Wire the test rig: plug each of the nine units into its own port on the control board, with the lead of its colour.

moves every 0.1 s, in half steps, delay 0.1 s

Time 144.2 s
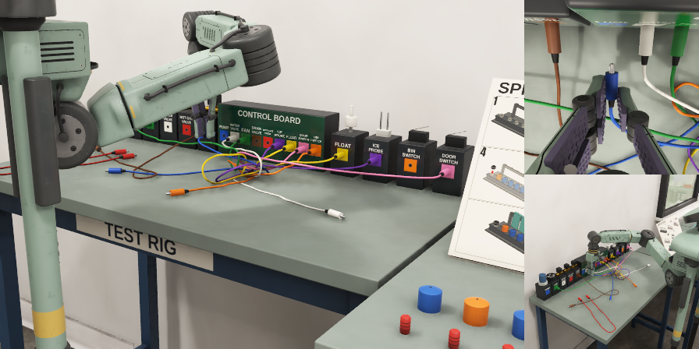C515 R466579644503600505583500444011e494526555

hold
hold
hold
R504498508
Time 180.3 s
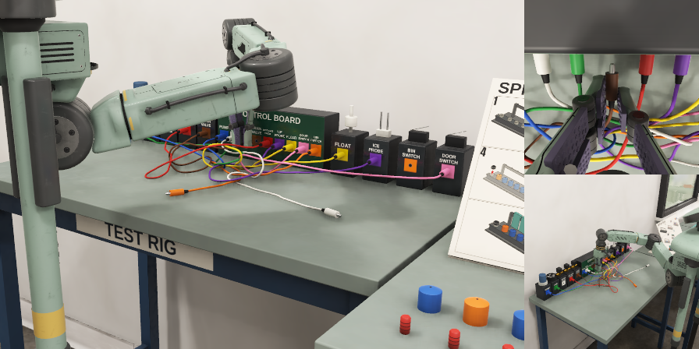C515 R488582632504600505583500444011e502535541

hold
hold
R504500508
R509500515
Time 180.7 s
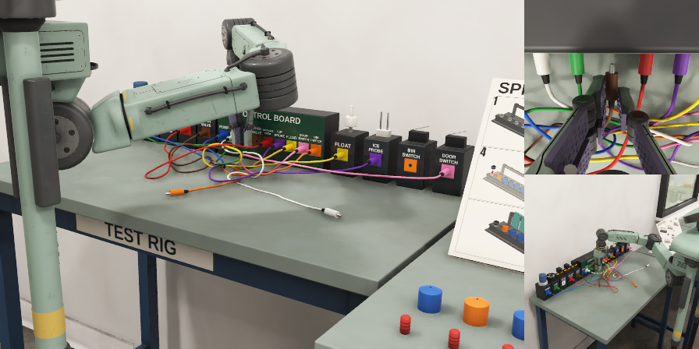C515 R488582632504600506582500443011e502535541

R511500517
R509500515
R510500514
R512500515
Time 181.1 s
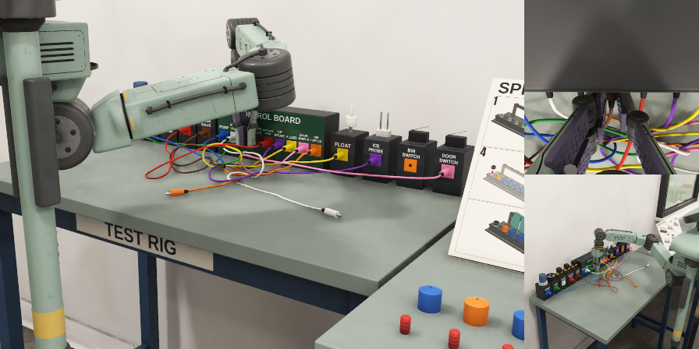C515 R490582636504600505582500443011e501535544

R512500518
R514500519
R510502514
R508502513
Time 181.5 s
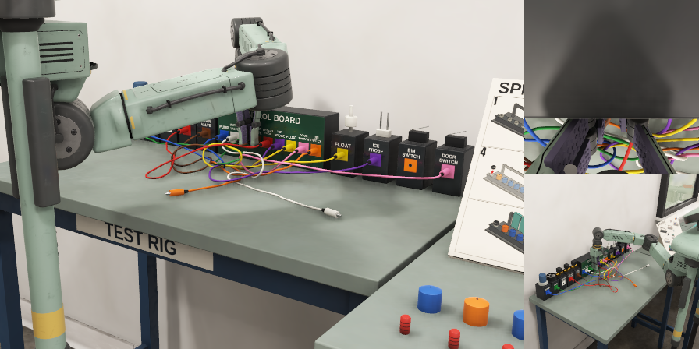C515 R492581638503600504583500444011e500535547

hold
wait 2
R504502508
R502502504
R500502500
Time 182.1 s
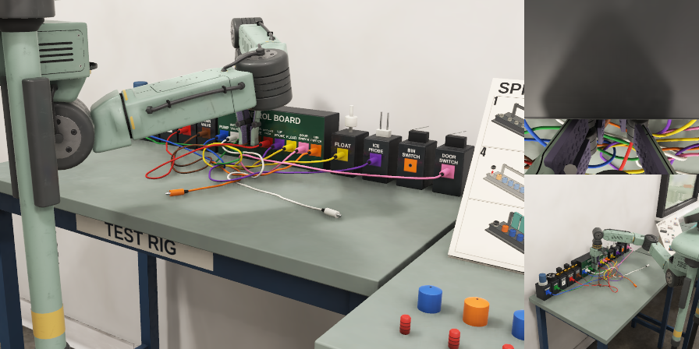C515 R492581638503600504583500444011e500536547

R498500499
hold
hold
hold
R498500499500500500510
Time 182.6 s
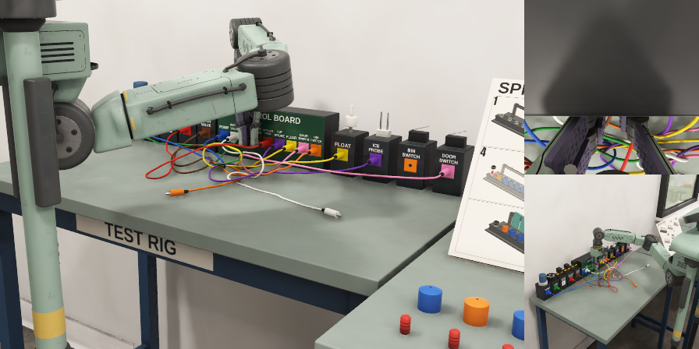C515 R492582638504600505582500443011e500536546

hold
hold
hold
hold
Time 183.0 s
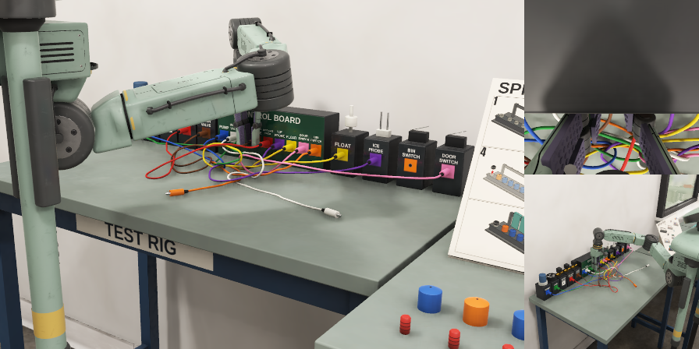C515 R492582638504600505582500443021e500536546

hold
R498476496e498482496
R496452488500502500500e497470491
R501434465500514500500e500464471
R510432442500530500500e504462450
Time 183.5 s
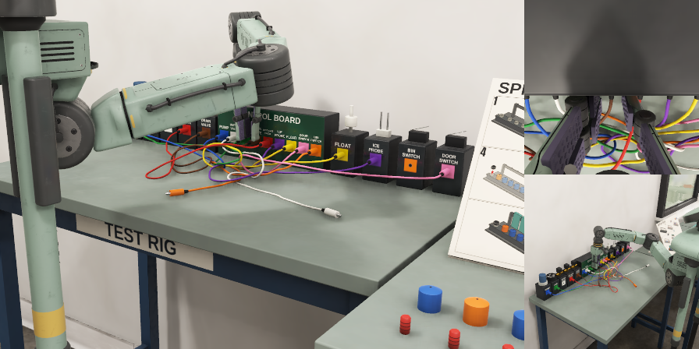C515 R491576636504600506582500443021e500532545

R527452415500546500500e511472421
R540482395500554500500e514486402
R550502384499558502500e512494391
R551508385499560502500e506498389
